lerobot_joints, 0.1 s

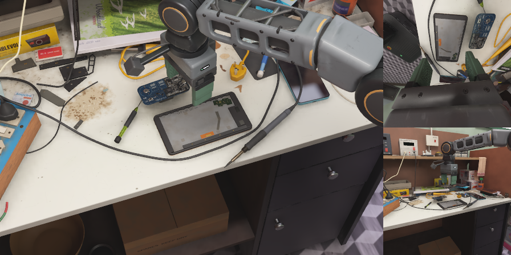R joints -85 68 31 0 81 113, 113 638 156, 0 -1 -100, 47 88 -1, 70. Torso joints 480. Camera -476 336 978, 50 25 -83, 45 -89 0
{"j1.pos": -85.3, "j2.pos": 68.4, "j3.pos": 31.4, "j4.pos": 0.1, "j5.pos": 80.6, "j6.pos": 113.1, "grip.pos": 74, "t1.pos": 480.3}

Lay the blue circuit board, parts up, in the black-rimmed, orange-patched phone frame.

{"j1.pos": -84.8, "j2.pos": 76.0, "j3.pos": 17.9, "j4.pos": 0.0, "j5.pos": 86.2, "j6.pos": 114.0, "grip.pos": 74, "t1.pos": 480.4}
